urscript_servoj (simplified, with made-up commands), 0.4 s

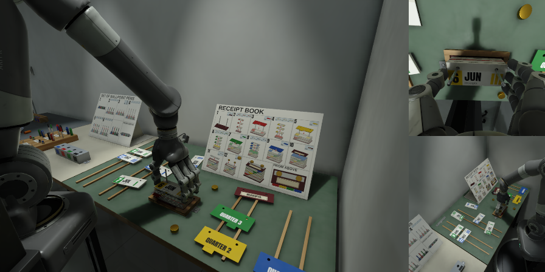R joints 48 5 -4 135 -13 48 55, 278 -279 62, -1 0 -100, -48 -88 1, 121, tips 0 -73 176, 30 71 179, 0 71 178, -30 71 179. Torso joints 624. Base. Camera -286 -435 449, 93 7 -35, 7 -100 -3
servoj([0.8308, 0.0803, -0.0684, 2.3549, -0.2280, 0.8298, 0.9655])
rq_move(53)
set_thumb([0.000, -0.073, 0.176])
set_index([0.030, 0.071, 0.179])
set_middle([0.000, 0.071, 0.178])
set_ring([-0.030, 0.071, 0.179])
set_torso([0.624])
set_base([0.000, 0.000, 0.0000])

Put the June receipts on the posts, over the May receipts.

servoj([0.8304, 0.0857, -0.0695, 2.3623, -0.2216, 0.8093, 0.9709])
rq_move(77)
set_thumb([0.000, -0.071, 0.176])
set_index([0.030, 0.070, 0.179])
set_middle([0.000, 0.070, 0.178])
set_ring([-0.030, 0.070, 0.179])
set_base([0.000, 0.000, -0.0001])
